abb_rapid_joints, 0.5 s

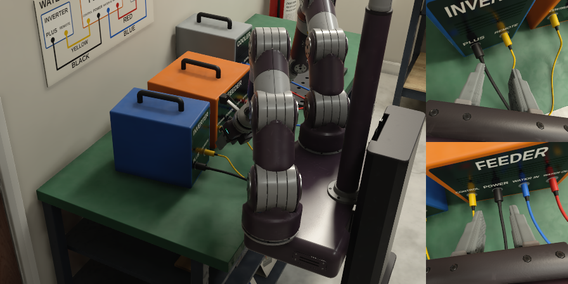R joints 59 28 21 113 96 33 31, 374 -481 1057, 63 -1 -77, -2 -100 -1, 38. L joints -62 36 8 112 73 -20 139, 349 -197 1055, 51 -26 -82, -44 -90 0, 38. Torso joints 832. Base. Camera -247 1126 2019, 36 -75 -55, -90 -44 2
T_ROB_R: MoveAbsJ [59.2,27.7,20.6,112.7,96.5,33.0,31.1], vmax, fine, tool0;
T_ROB_R: g_MoveTo 38.3;
T_ROB_L: MoveAbsJ [-62.1,36.3,8.1,112.0,73.1,-20.4,138.6], vmax, fine, tool0;
T_ROB_L: g_MoveTo 38.3;
Set_torso [832.1];
Set_base [0.0,0.0,0.0];

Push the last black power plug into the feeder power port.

T_ROB_R: MoveAbsJ [59.3,27.0,22.5,111.5,96.5,33.0,31.1], vmax, fine, tool0;
T_ROB_L: MoveAbsJ [-62.0,37.0,6.7,112.9,71.6,-20.1,139.6], vmax, fine, tool0;
Set_torso [834.1];
Set_base [-0.1,0.0,0.0];
